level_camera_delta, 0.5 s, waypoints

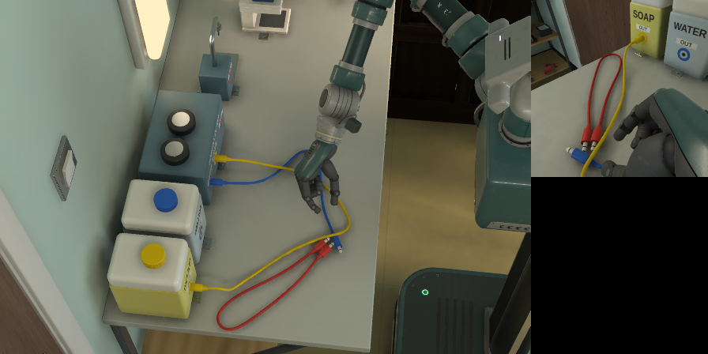R 57 1660 972, 28 76 -58, -90 0 -44, 14, tips 15 27 124, 15 67 126, 7 44 74, -10 40 66, -22 39 60. Base. Camera 1736, -4 85 53, 100 4 0

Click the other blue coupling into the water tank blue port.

R505511494500500500499t500501500i500500500m500500499r500500500l500500499 B500501500
